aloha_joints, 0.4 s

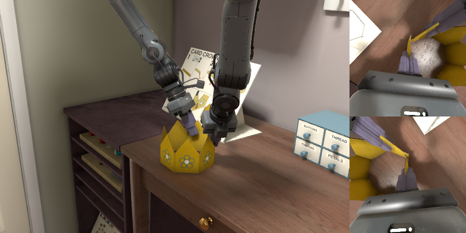R joints 50 10 -124 47 -6 2 -106, 476 -44 70, 25 44 -86, 87 -49 1, 4. L joints 50 10 -124 45 -7 4 -106, 481 50 71, 23 -44 -87, -88 -47 1, 4. Torso joints 691. Base. Camera -244 -759 521, 58 73 -35, 79 -62 1
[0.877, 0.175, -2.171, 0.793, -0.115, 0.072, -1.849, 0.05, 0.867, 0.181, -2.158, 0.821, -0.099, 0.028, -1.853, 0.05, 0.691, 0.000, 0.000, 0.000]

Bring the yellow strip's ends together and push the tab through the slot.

[0.878, 0.178, -2.170, 0.797, -0.110, 0.072, -1.850, 0.00, 0.874, 0.163, -2.179, 0.798, -0.107, 0.071, -1.881, 0.00, 0.691, 0.000, 0.000, 0.000]
